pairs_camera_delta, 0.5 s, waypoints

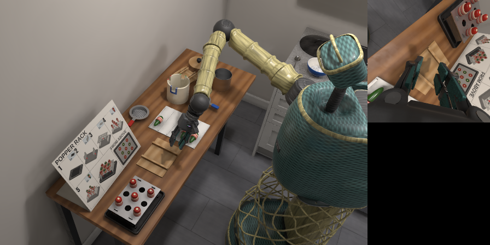R -33 94 1715, -45 79 41, -88 -32 -36, 38. Base. Camera 1464, 6 -67 -74

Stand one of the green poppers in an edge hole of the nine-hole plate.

position x=+43 y=-83 z=+101 rotation rx=-31.1 ry=+12.9 rz=+1.9 | base forward=+0 left=+0 turn_left=+0.0
